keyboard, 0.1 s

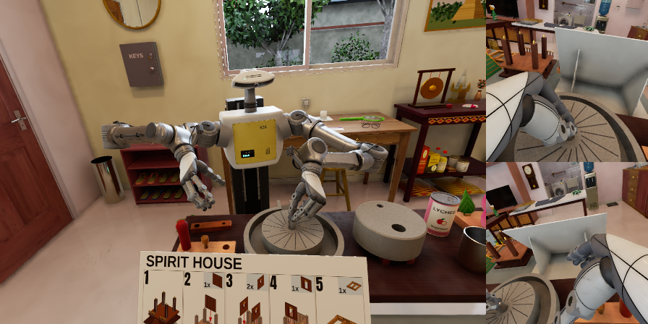R -104 352 597, 72 67 -17, -24 0 -97, 104, tips 9 -10 133, 25 112 135, 7 113 135, -11 113 131. L 122 442 567, -59 76 -26, -38 2 93, 0, tips 17 -41 134, 18 -55 135, 7 -48 73, -11 -44 65. Base. Camera 570, -3 41 91, 100 7 0

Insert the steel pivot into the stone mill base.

L> f1 w1 ring 0 0 -1
